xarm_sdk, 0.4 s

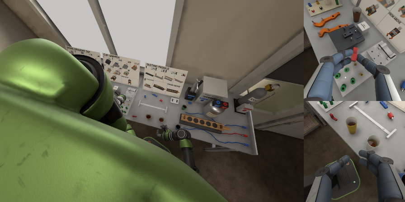R 261 74 125, 21 58 -79, 95 -32 2, 21, tips 0 -20 146, 12 19 147, -12 18 146. L 285 553 148, 18 64 -75, 96 -29 -2, 8, tips 0 12 145, 12 -12 147, -12 -14 146. Base. Camera 83 36 990, 37 25 -89, 57 -82 0
right.set_servo_cartesian([261.1, 74.4, 124.6, 178.3, -37.9, 72.5])
right.set_gripper_position(144)
right.move_thumb(0.0, -19.8, 145.6)
right.move_index(11.5, 18.9, 146.5)
right.move_middle(-11.5, 18.4, 146.4)
left.set_servo_cartesian([284.7, 553.3, 147.7, -178.3, -41.2, 71.9])
left.set_gripper_position(51)
left.move_thumb(0.0, 11.8, 144.9)
left.move_index(11.5, -11.6, 146.7)
left.move_middle(-11.5, -14.1, 146.3)
base.move(0.0, 0.0, 0.0)

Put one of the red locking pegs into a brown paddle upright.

right.set_servo_cartesian([261.0, 74.3, 124.6, 178.3, -37.9, 72.5])
right.set_gripper_position(145)
right.move_thumb(0.0, -20.3, 145.8)
right.move_index(11.5, 19.0, 146.5)
right.move_middle(-11.5, 18.3, 146.2)
left.set_servo_cartesian([318.9, 520.0, 168.4, -178.7, -40.3, 51.5])
left.set_gripper_position(0)
left.move_thumb(0.0, 4.7, 142.1)
left.move_index(11.5, -4.3, 143.7)
left.move_middle(-11.5, -8.2, 143.7)
base.move(0.0, -0.1, 0.0)
